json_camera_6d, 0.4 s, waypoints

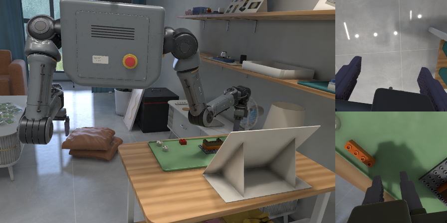R 385 97 1431, -8 95 31, -26 28 -92, 30. L -544 104 1240, -8 95 31, 99 4 12, 94. Base. Camera 591, 8 -95 -31
{"right": {"position": [0.385, 0.097, 1.431], "rotation": [0.962, 0.158, -0.222, -0.259, 0.278, -0.925], "gripper": 0.030}, "left": {"position": [-0.544, 0.104, 1.240], "rotation": [-0.102, -0.318, 0.943, 0.992, 0.039, 0.121], "gripper": 0.094}, "base": [0.000, 0.000, 0.000]}

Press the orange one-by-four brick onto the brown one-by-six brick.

{"right": {"position": [0.427, 0.107, 1.473], "rotation": [0.982, 0.015, 0.190, 0.176, 0.319, -0.931], "gripper": 0.030}, "left": {"position": [-0.544, 0.104, 1.240], "rotation": [-0.102, -0.317, 0.943, 0.992, 0.039, 0.121], "gripper": 0.094}, "base": [0.000, 0.000, 0.000]}
